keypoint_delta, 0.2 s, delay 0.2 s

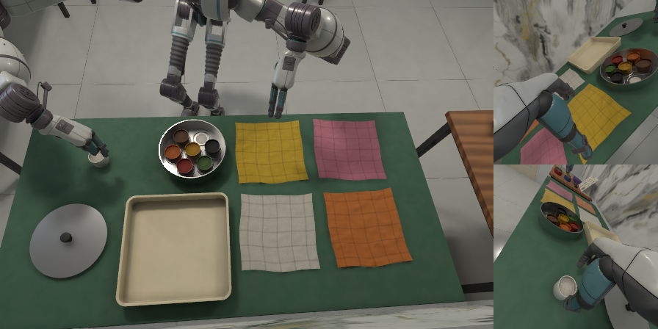R -482 952 495, 2 100 -1, 94 -2 -34, 53, tips 21 8 154, 21 109 154, 9 54 93. L 149 840 653, 0 100 0, 22 0 98, 119, tips 21 13 152, 30 -130 154, 6 -130 154. Base. Camera 1850, 5 90 42, 100 -5 0

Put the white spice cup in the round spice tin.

R500504500496499502504499498t500500500i500499500m500500500 L500500500
